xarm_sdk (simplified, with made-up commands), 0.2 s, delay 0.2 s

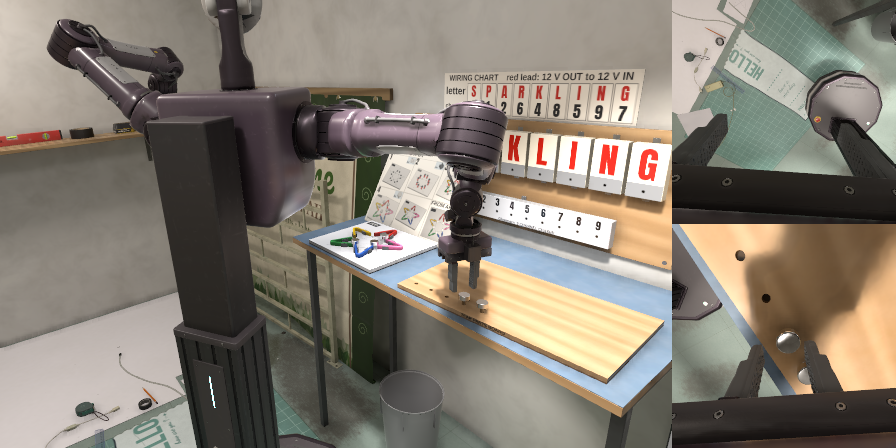R 203 -466 67, 0 0 -100, 61 -79 0, 40. L 327 463 331, 0 0 -100, 0 -100 0, 110. Base. Camera -777 -601 571, 86 40 -33, 40 -91 -5
right.set_servo_cartesian([203.5, -466.4, 66.9, 180.0, 0.1, 37.6])
right.set_gripper_position(307)
left.set_servo_cartesian([326.7, 462.8, 331.3, 180.0, 0.1, 0.0])
left.set_gripper_position(850)
base.move(0.0, 0.0, 0.0)

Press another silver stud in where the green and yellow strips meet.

right.set_servo_cartesian([207.6, -470.0, 44.4, 180.0, 0.1, 38.1])
left.set_servo_cartesian([326.8, 462.4, 331.4, 180.0, 0.2, 0.0])
base.move(-0.1, -0.1, 0.0)
